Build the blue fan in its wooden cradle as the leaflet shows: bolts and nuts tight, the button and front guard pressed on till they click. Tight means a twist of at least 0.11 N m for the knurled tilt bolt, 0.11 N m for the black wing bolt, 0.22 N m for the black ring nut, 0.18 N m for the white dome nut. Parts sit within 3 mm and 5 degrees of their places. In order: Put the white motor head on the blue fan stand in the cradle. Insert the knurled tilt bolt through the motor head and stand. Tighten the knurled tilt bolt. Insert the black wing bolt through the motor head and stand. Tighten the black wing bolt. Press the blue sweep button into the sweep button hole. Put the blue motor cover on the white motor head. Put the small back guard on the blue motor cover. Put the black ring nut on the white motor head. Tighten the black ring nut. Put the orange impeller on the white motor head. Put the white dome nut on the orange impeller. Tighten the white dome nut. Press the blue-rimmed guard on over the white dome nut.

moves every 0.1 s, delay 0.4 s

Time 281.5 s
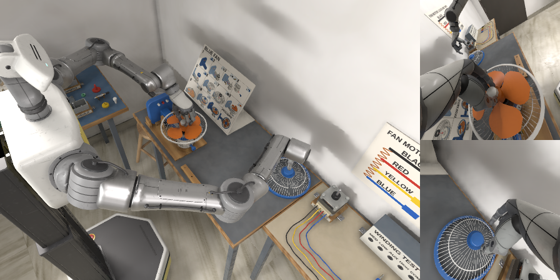C551 R593753435500600500553500584035t513515634i517586635m507547580r489543571e519686352 L473741482500600501430499572022t515469634i526431636m507430635r489436631e379682537

L499498499500559501500t500488497
L499498498500559501500t500488497
L499498498501557501500t500491498i498508498m500503499e548494472
L499498498501537501500t500496499i499503499m500501500
L499498499501511501500t500499500i500499500m500499500
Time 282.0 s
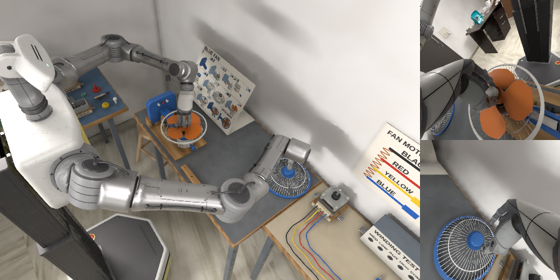C551 R593753436500600500553500585035t513515634i517586635m507547580r489543571e519686352 L473741482500600499525501597022t515468633i526430635m507430635r489436631e403681529

L498499500500480500500t500500499r500499500
L498499500500457500500t500500499i500499500m500499500r500498500e472503517
L497499500500445500500t500501500m500499500
L498499500500442500500t500502500i500497500m500497500r500497500
L498499500499441499500t499504500i500494500m500495500r500494500
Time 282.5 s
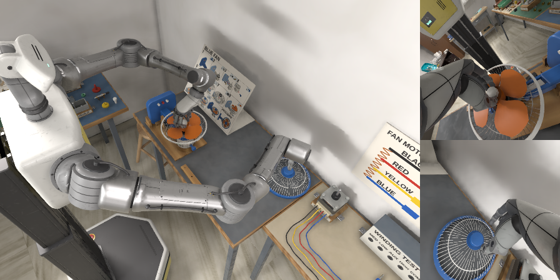C551 R593754435500600500553500585035t513515634i517586635m507547580r489543571e519686352 L474741481499600500574501567025t515470634i526429636m507429635r489436631e413680523

L498499501499442499500t499504500i500495500r500491500e450500519
L498499501500443499500t500502501r500491500
L498500499500444499500e459510508
L498500498499444498500e462534499
L498499498499443498500i499500500
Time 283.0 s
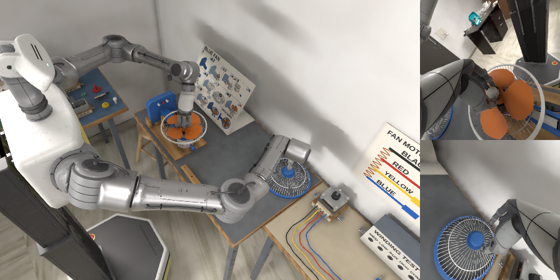C551 R593753435500600500553500585035t513515634i517586635m507547580r489543571e519686352 L474741482499600501486499599033t515474633i526425636m507425635r489430631e389681534

L498499498500442498500
L499499498501442498500t500497500i500502500m500501500r500501500e499554476
L500499498501442498500t501494500i500505500m500504500r500505500
L500499498501443499500t501494500i500506500m500505500
L499499498501458499500t501495500i500506500m500505500r500505500
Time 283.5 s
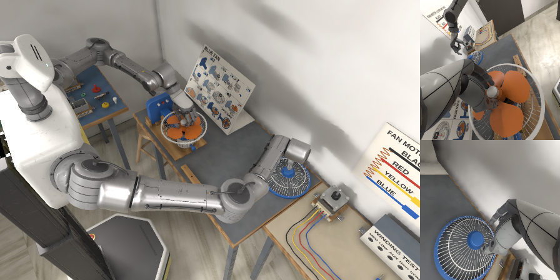C551 R593753435500600500553500585035t513515634i517586635m507547580r489543571e519686352 L473741482499600499409499541035t514475634i525423636m507423635r489423631e373695534

L499500498502479500500t500500499i500506500m500505500r500505500
Li500501499m500505500r500505500
L499500500501503500500t501493499i499503499m500500499r500506500
L498500500500522500500t501487497i499505498m500500499
L498499500500543500500t501486497i499506499
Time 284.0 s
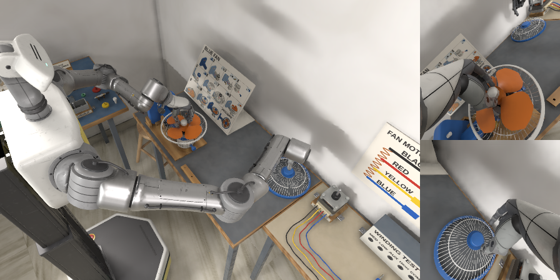C551 R593753435500600500553500585035t513515634i517586635m507547580r489543571e519686352 L473741481501600499410500456026t515471635i525429636m507429635r489428631e380715521

L499499500500555500500t501487497m500503499e477453532
L499499501499558500500t501487497i499508498m500504499
L499499501499558500500t501486496i499509497
L499499501498556500500t501486496e514450516
L500499501498556500500t501486497
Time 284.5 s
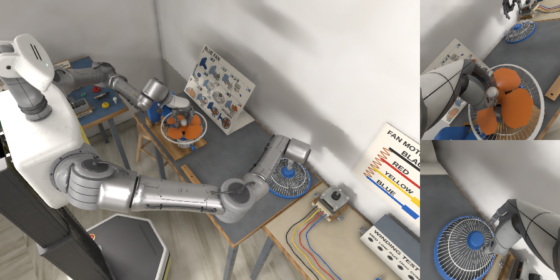C551 R593753435500600500553500585035t513515634i517586635m507547580r489543571e519686352 L473741481500600501400500493024t515469634i525430636m507429635r489435631e374704529

L500499500499555500500t501487497
L500499499499556500500t501487497
L499499499499558500500t501487496
L499499499499559501500t500487496m500505498
L499499499499559501500t500487496
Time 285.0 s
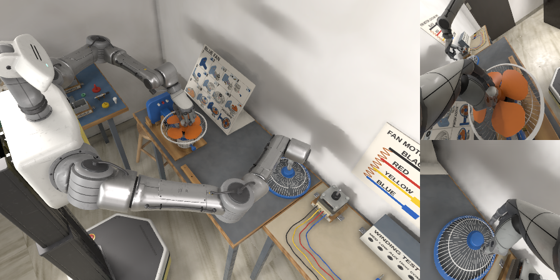C551 R593753435500600500553500585035t513515634i517586635m507547580r489543571e519686352 L473741482500600501441499581023t515468634i525429635m507429635r489435631e382681536

L499499498500559501500t500487497
L499499498501560501500t500488497i499509498
L498498499501544501500t500494498i500504499m500502499
Lt500499500i500499500m500499500
L498499500501489501500t500500499r500499500e498498502
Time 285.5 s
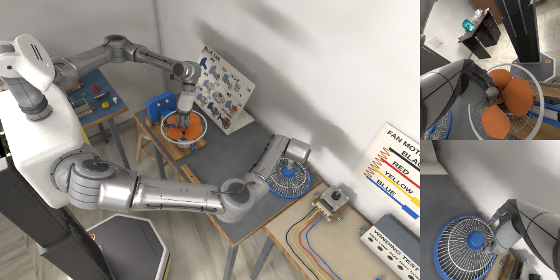C551 R593754435500600500553500585035t513515634i517586635m507547580r489543571e519686352 L474741482501600499539501592023t515468634i525429635m506429635r489435631e406680527

L498499500501462501500i500499500m500499500
L497499500500447500500t500500499i500499500m500499500r500498500
L497499501499443500500t500501500i500498500m500498500r500498500e455504523
L498499501499441499500t499505500i500495500m500495500r500494500
L498499500500441499500i500496500m500496500r500492500
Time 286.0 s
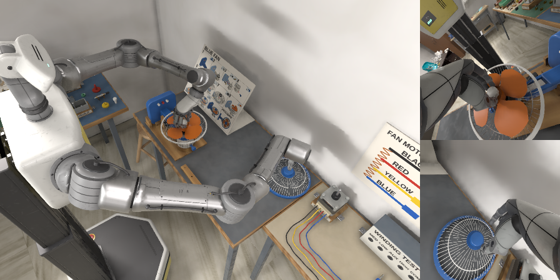C551 R593754435500600500553500585035t513515634i517586635m507547580r489543571e519686352 L474741481500600500567500574026t515470634i525428635m506428635r489435631e410680525

L498500500500442499500r500491500
L498500500499443499500
L498499499499444498500e461526502
L498499498499444498500e467545493
L498499497500443498500
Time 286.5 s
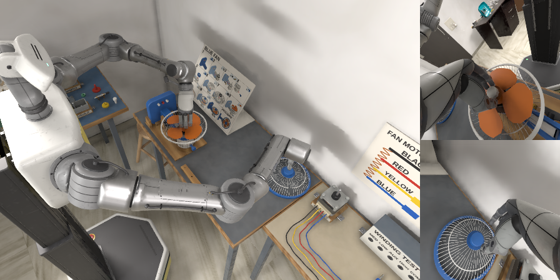C551 R593753435500600500553500585035t513515634i517586635m507547580r489543571e519686352 L474741482499600501472498596035t514475634i525424635m507424635r489427631e386680535

L499499498500442498500
L500499498501442498500t500497500i500503500m500503500r500504500
L500499499501442499500t501494500i500507500m500506500r500505500
L500498498501453499500t501491501i500505500m500509501r500505500
L500499499502472499500t500497500i500505500m500504500r500505500
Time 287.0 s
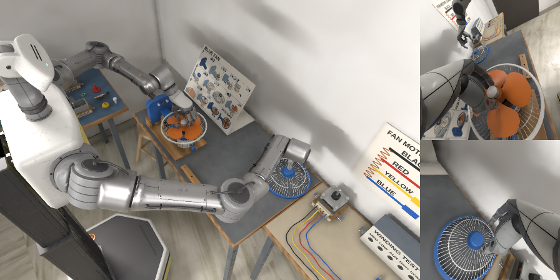C551 R593753435500600500553500585035t513515634i517586635m507547580r489543571e519686352 L473741482499600499404499528036t514476634i525423635m507423635r489423631e373699532

L499499499502490500500t500502500i500501500m500504500r500505500
L498499500501500500500t500496498i499503499m500500499r500506500
L498499500501503500500t501489498i499505499m500502499
Lt501485497i499508498m500503498
L499499500t501487497m500504498
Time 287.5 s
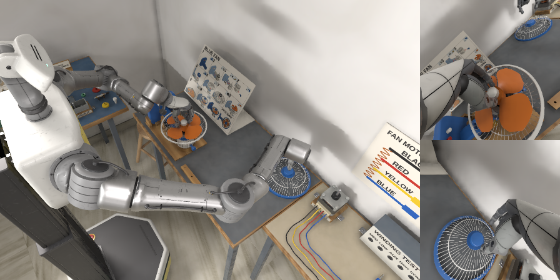C551 R593753435500600500553500585035t513515634i517586635m507547580r489543571e519686352 L474741481501600499411501454025t515471634i525429636m507430636r489430631e381714521

Lt501487496i499510497m500506498r500502500
Lt501487496
L499499500500512500500t501487497
L499499500500535500500t501486497
L498499500499552500500t501486497i499508498m500504499
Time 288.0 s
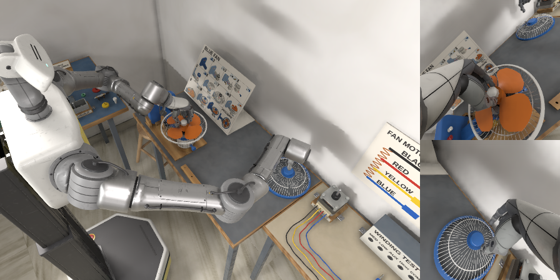C551 R593753435500600500553500585035t513515634i517586635m507547580r489543571e519686352 L473741481501600500410501456023t515469634i525430635m507431635r489435631e381714521

L498499500499558500500t501486496
L499500500499558500500t500487497
L499500500499557500500t500487496
L499500501498556500500t500487497
L499500501498556500500t500487497
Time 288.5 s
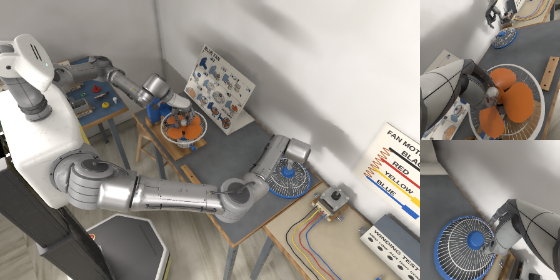C551 R593753435500600500553500585035t513515634i517586635m507547580r489543571e519686352 L473741481500600501402499517022t515469634i525430635m507431635r489436631e373700531

L499499500498556500500t500488497i499509498
L499499499499558501500t500488496
L499499499499559501500t500488496i498510497m500506498
L499499499500559501500t500488497
L499499499500559501500t500488497
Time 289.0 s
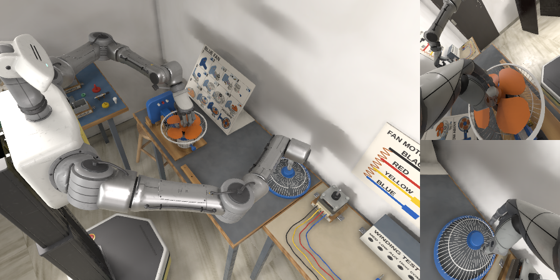C551 R593753435500600500553500585035t513515634i517586635m507547580r489543571e519686352 L473741482501600500462500592022t515468634i525430636m507430635r489436631e385680536

L498499499501559501500t500488497
L498499499501550501500t500492498i499505499m500503499
L499499499501527501500t500498500i500501500m500501500
L498499500501498501500t500500499i500499500m500499500r500499500e506498497
L498499500501470500500t500501500m500499500e484500511
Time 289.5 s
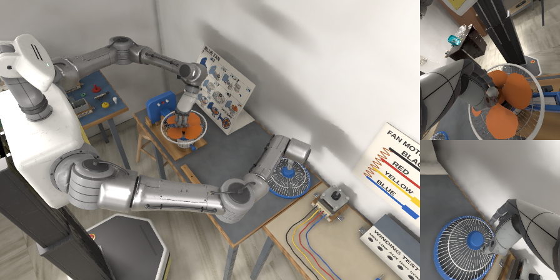C551 R593753435500600500553500585035t513515634i517586635m507547580r489543571e519686352 L474741482501600499560500580022t515469634i525431635m507431635r489436631e410680525

L498500500500451500500i500499500m500498500r500498500
L498500501499443500500t500501500i500499500r500498500
L498499501499442500500t500503500i500495500m500496500r500495500e450503523
L498499500500442499500t499504500i500494500m500495500r500492500
L498499500500442499500i500496500r500490500
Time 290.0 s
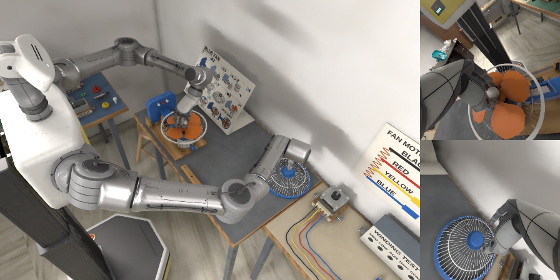C551 R593754435500600500553500585035t513515634i517586635m507547580r489543571e519686352 L474741481500600501549500587026t515471634i525429636m507429636r489435631e407680526

L498500500500443499500r500492500
L498499499499444498500e460521504
L498499498499443498500e464540496
L498499498499443498500
L499499498500443498500
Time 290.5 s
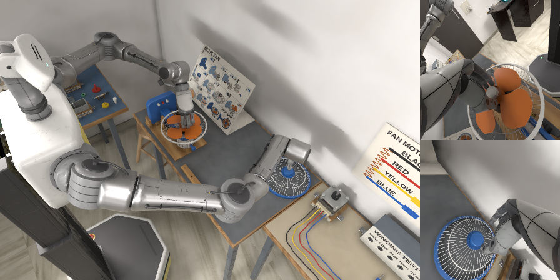C551 R593753435500600500553500585035t513515634i517586635m507547580r489543571e519686352 L474742482498600501450498587036t514475634i525423636m507424636r489424631e383680536

L499500498501441498500t500497501i500504500m500503500r500503500
L500499498501441499500t501495501i500506500m500506500r500505500
L500499498501448499500t501494500i500506500r500505500
L500499499502467499500t501493500i500506500m500506500r500505500
L499500499502486500500t500497499i500502499m500501499r500506500
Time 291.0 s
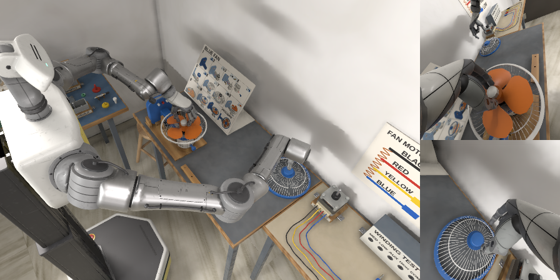C551 R593753435500600500553500585035t513515634i517586635m507547580r489543571e519686352 L473741482499600499400499503035t514475634i525424636m507424636r489423631e373702530

L498500500501498501500t501491498i499504499m500501499r500506500
L498500500501509500500t501486496i499506498m500502498
L499499500501530500500t501488497m500503499
L499499500500549500500t501489497
L499499500499557500500t501488497i499507498m500503499
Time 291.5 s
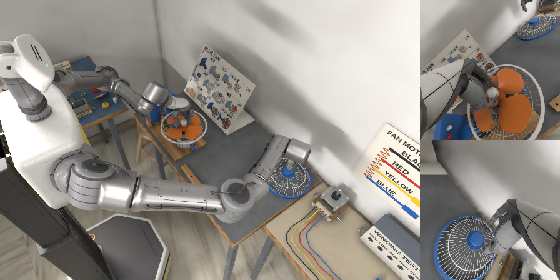C551 R593753435500600500553500585035t513515634i517586635m507547580r489543571e519686352 L473741481501600499411500455025t515470635i525430635m507429635r489432631e381714521

L499499500499558499500t501486496i499508498m500504499
L499499500499558500500t501487497
L499499500499556500500t501487497
L499499501498556500500t501487497
L499499500498556500500t500487497
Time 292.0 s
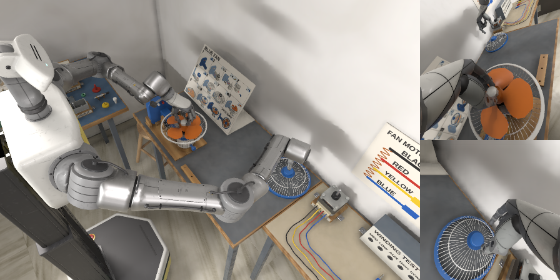C551 R593753436500600500553500585035t513515634i517586635m507547580r489543571e519686352 L473742481500600501405499532023t515469634i525430635m506430635r489434631e373696533

L499499499499557500500t500488496i499509497
L499499499499558501500t500488496
L499499499499559501500t500488496
L499499498500560501500t500488497
L498499498501560501500t500488497
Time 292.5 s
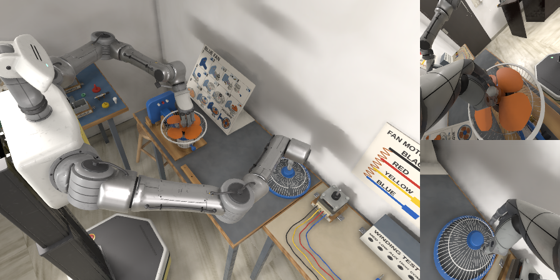C551 R593753435500600500553500585035t513515634i517586635m507547580r489543571e519686352 L473742482501600500475500597023t515468634i525429636m506429635r489434631e388680535

L498499499501555501500t500491498i499506499m500503499
L498499499501534501500t500496499i500502500m500501500
L498499500501508501500t500499500i500499500m500499500
L498499500501478501500t500500499r500499500e489500507
L498499500500455500500t500500499i500499500m500498500r500498500
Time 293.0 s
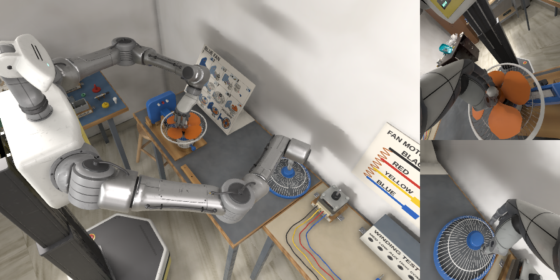C551 R593754435500600500553500585035t513515634i517586635m507547580r489543571e519686352 L474742481501600499570500571023t515469634i525430635m506430635r489434631e412680523

L498499501500444500500t500500499i500498500m500498500
L497499501499441500500t500502500i500496500m500496500r500496500e451503524
L498499500499441499500t499504500i500496500m500496500r500496500
L498499500500442499500r500496500
L498499500500443499500m500498500r500495500
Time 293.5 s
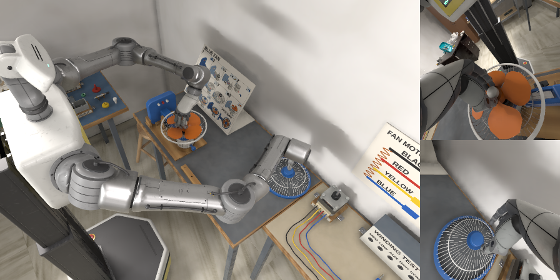C551 R593753435500600500553500585035t513515634i517586635m507547580r489543571e519686352 L474742481499600501536500593027t515471633i525428635m506428635r489433631e404681528

L498499499499444498500r500494500e459513507
L498499499499444498500e461534499
L498499498499443498500t500500501
L499499498500442498500
L500499498501442498500i500501500m500501500r500502500
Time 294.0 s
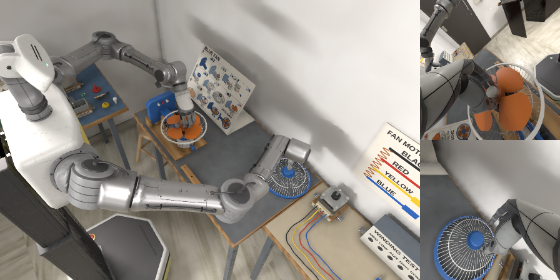C551 R593753435500600500553500585035t513515634i517586635m507547580r489543571e519686352 L473742482498600501439498579035t514475633i525424635m506423635r489425631e380681536

L500499498501442498500t501496500i500505500m500505500r500505500
L500499499501444499500t501494500r500505500
L499499499501460499500i500505500m500505500r500505500
L499499499502480500500t501495500i500505500m500505500r500505500
L499499499502495500500t500501500i500505500m500505500
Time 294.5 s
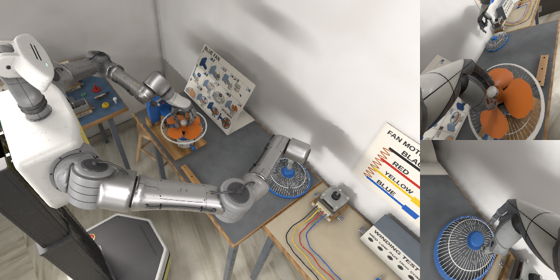C551 R593753435500600500553500585035t513515634i517586635m507547580r489543571e519686352 L473742482500600499401500489033t514474634i525425635m506425635r489425631e375706528

L499499500501502500500t500495498i499503499m500500499r500504500
Lt501489497i499504498m500500499
Lt501488497
Lt501489498i499505499m500502500r500502500
Lt501490498i499506499r500501500
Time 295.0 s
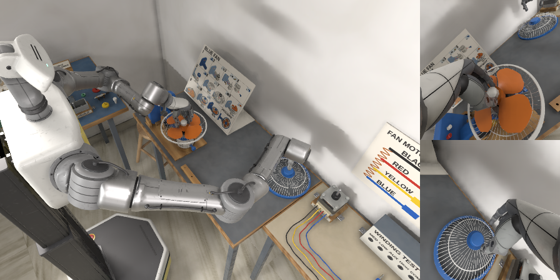C551 R593753436500600500553500585035t513515634i517586635m507547580r489543571e519686352 L474742481501600500411501455024t515471634i525431636m506431635r489432631e381714522

L499499500500503500500t501490498m500503499
L500499500500522500500t500490498
L499500500500543500500t500490498m500502499
L498499500500556500500t501489497
L498499500499558500500t501488497i499506498
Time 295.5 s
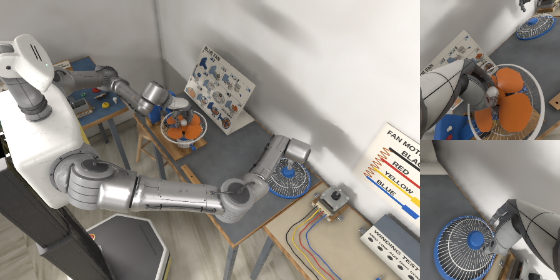C551 R593753435500600500553500585035t513515634i517586635m507547580r489543571e519686352 L473742481501600500410501457023t515469634i525430636m506430635r489435631e380714522

L499500500499558500500t501487497i499508498m500503499
L500500501498557500500t500487496i499509497
L500499501498556500500t500487497m500504499
L500499500498555500500t500487497e536478498
L499499500499556500500t500488497
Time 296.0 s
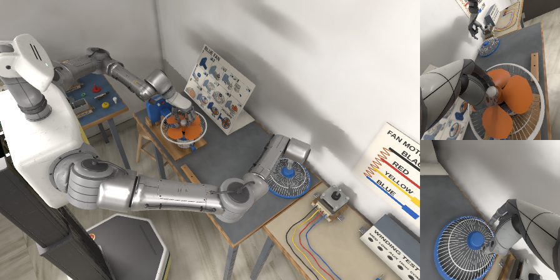C551 R593753435500600500553500585035t513515634i517586635m507547580r489543571e519686352 L473742481499600501411499545022t515468634i525430635m506430635r489435631e374692535

L499499499499559501500t500488497
L499499499499559501500t500488497
L499499498500560501500t500488497
L499499498500559501500t500488497
L498499499501558501500t500489497i499508498e552495471
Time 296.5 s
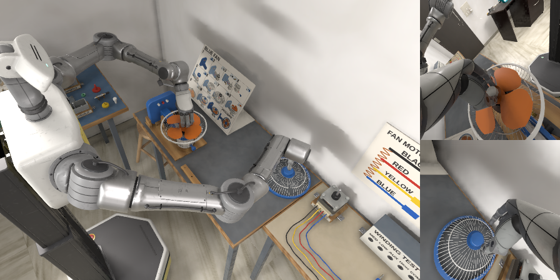C551 R593753435500600500553500585035t513515634i517586635m507547580r489543571e519686352 L473742482501600500489500599022t516468634i525430635m506430635r489435631e392680533

L498499499501541501500t500495498i500503499m500502499
L498499499501517501500t500499500i500499500m500499500
L498499500501486501500t500501500r500499500
L498499500501461501500i500499500m500499500
L498499500500446500500i500499500m500499500r500498500e461504522
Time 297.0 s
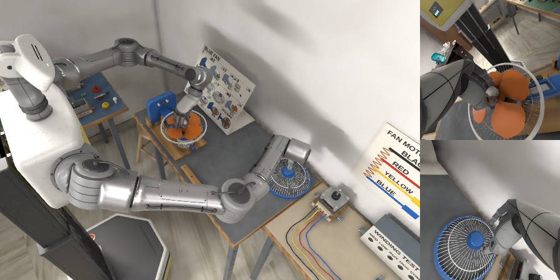C551 R593754435500600500553500585035t513515634i517586635m507547580r489543571e519686352 L474742482500600499575500566023t515469634i525430635m506430635r489435631e414679522

L498499501499442500500t500501500i500498500m500498500r500497500
L497499501499441499500t499505500i500495500m500494500r500493500
L497499500500442499500m500495500r500491500e449500520
L498499500500443499500r500492500
L498499500499444499500t500501500
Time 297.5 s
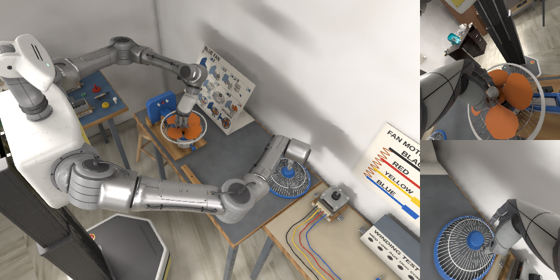C551 R593753435500600500553500585035t513515634i517586635m507547580r489543571e519686352 L474742481499600500522500598027t515471634i525427635m506428635r489433631e401680530

L498499498499444498500e461529501
L498499498499443498500
L498499498500442498500e480556484
L499499498501442498500t500498500r500501500
L500499498501442498500t501495500i499504500m500503500r500504500
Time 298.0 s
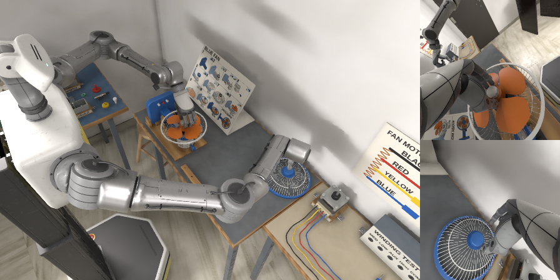C551 R593753435500600500553500585035t513515634i517586635m507547580r489543571e519686352 L473742482498600500429498570036t514476634i525423635m506423635r489423631e378683537

L500499498501442499500t501494500i499507500m500507500r500505500
L500499499501454499500t501495500i500507500m500505500r500505500
L500499499502474499500t501495500i500505500m500505500r500505500
L499499499502492500500t500499500i500501500m501500500r500506500
L499499500501501500500t501493498i499502499m500501500
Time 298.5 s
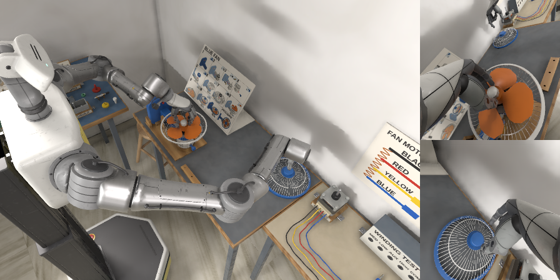C551 R593753435500600500553500585035t513515634i517586635m507547580r489543571e519686352 L473742482500600499403500475029t515471634i525427635m506426635r489426631e377710525

L499500500501518501500t501487496i499505498m500502499
L499500500500539501500t501484496i499507498m499503499e478469525
L499499500500554500500t501486496m500503499
L498499501499558499500t501486496i500508498m500504499r500501500
L499499501499558499500t501487497
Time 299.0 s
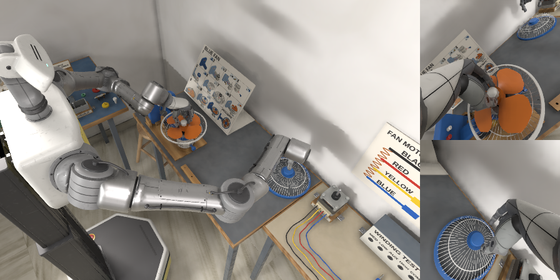C551 R593753435500600500553500585035t513515634i517586635m507547580r489543571e519686352 L473742481500600500407500462024t515470634i524430635m507430635r489433631e379713523

L500499501498557500500t500487497i499508498
L500499501498556500500t500488497
L500499501499555500500t500487497e535473500
L500499500499556500500t500487497
L500499499499558501500t500488497
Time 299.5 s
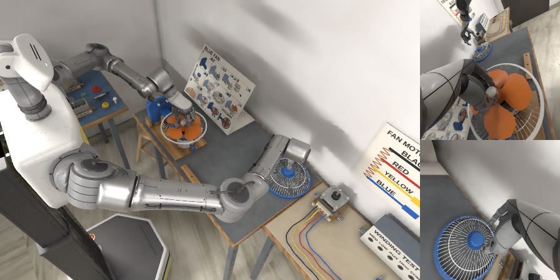C551 R593753435500600500553500584035t513515634i517586635m507547580r489543571e519686352 L473742481499600501418499557022t515468634i525430635m506430635r489434631e375688536

L500499499499559501500t500488497
L500499499499559501500t500488496
L499499498500560501500t500488496
L499499498501560501500t500488497m500505498e553495471
L499498498501548501500t500493499i499505499m500503499
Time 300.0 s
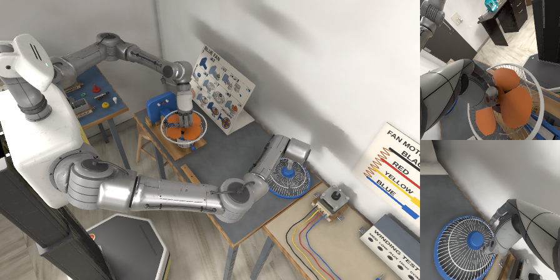C551 R593753436500600500553500585035t513515634i517586635m507547580r489543571e519686352 L473742482501600500504500600022t515468634i525430635m506430635r489434631e395680532

Lt500499500i500501500m500499500
L498499499500495501500t500500499i500499500r500499500
L498499500500468500500t500500499i500499500m500499500
L498499500500450500500t500500499i500499500m500499500r500498500e466504520
L498499501500443500500t500500501i500499500m500498500r500498500
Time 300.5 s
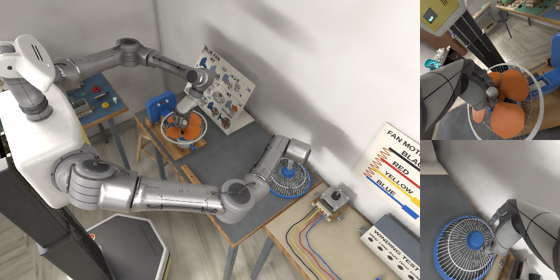C551 R593754435500600500553500585035t513515634i517586635m507547580r489543571e519686352 L474742481500600499577500564023t515469634i525430636m506430635r489434631e415679522

L497499501500442500500t499503500i500495500m500495500r500495500
L498499501500441499500t499505500i500494500m500495500r500492500e448501521
L498499500500442499500i500496500r500491500
L498499500499443499500t500502500i500499500r500494500
L498500499499444498500e459523504
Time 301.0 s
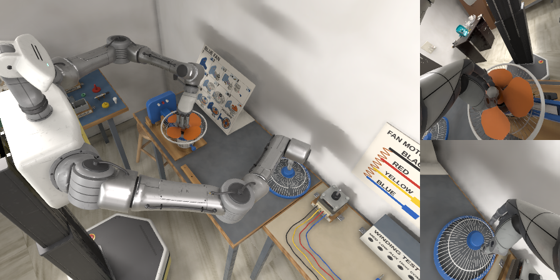C551 R593753435500600500553500585035t513515634i517586635m507547580r489543571e519686352 L474742482499600501508499600029t515472634i525427636m506427635r489431631e397680531

L498500498499444498500e465542495
L498499497500443498500
L499498498501442498500
L500499499501441498500t500497500i500504500m500503500r500503500
L500499499501442499500t501494500i500506500m500506500r500505500
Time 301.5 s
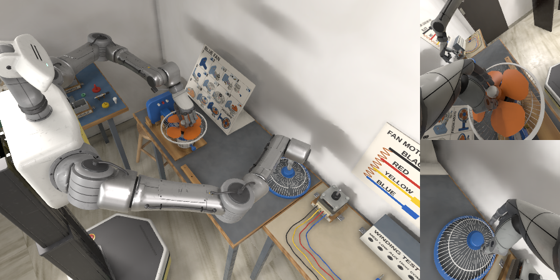C551 R593753435500600500553500585035t513515634i517586635m507547580r489543571e519686352 L473742482498600500419499559036t514475634i525423636m506423635r489423631e375687536

L499499499501449499500t501495500i500506500r500505500
L499499498502468499500t501496500i500506500m500505500r500505500
Lt500501500i500505500m500505500r500505500
L499500500502499501500t500496499i499503499m500501499r500506500
L498500500501503501500t501490498i499504498m500501499
